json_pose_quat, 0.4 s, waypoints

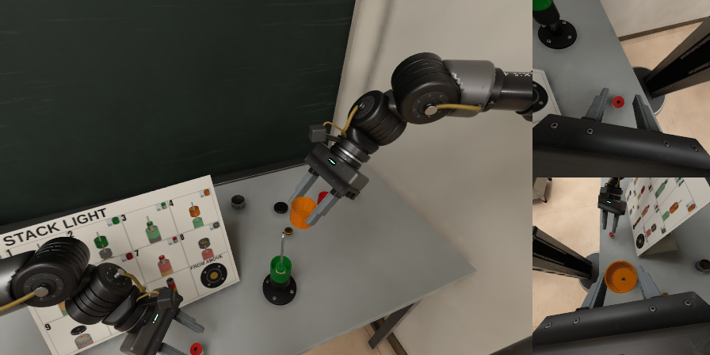R 426 -192 290, -12 63 -77, 98 19 0, 49. L 331 72 72, -32 -56 -77, -87 50 0, 43. Base. Head -17 41. Camera 131 -25 659, 72 -22 -66, -29 -96 0
{"right": {"position": [0.426, -0.192, 0.290], "rotation": [0.261, -0.599, -0.726, -0.215], "gripper": 0.049}, "left": {"position": [0.331, 0.072, 0.072], "rotation": [0.296, 0.471, -0.814, 0.170], "gripper": 0.043}, "base": [0.000, 0.000, 0.000], "head": [-0.296, 0.717]}

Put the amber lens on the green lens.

{"right": {"position": [0.416, -0.149, 0.299], "rotation": [0.270, -0.570, -0.747, -0.210], "gripper": 0.043}, "left": {"position": [0.331, 0.072, 0.073], "rotation": [0.297, 0.470, -0.813, 0.170]}, "head": [-0.295, 0.716]}
